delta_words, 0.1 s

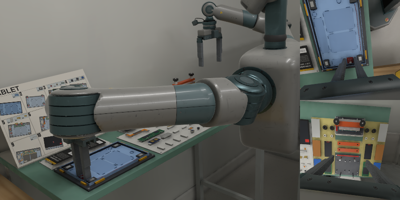R 280 346 1713, 0 100 0, 76 0 65, 128. L -257 533 986, 0 100 0, 70 0 -71, 31. Base. Camera 548, -2 29 96, 100 8 0

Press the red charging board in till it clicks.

R right 0 L up 10 tipaway 0 B500500500
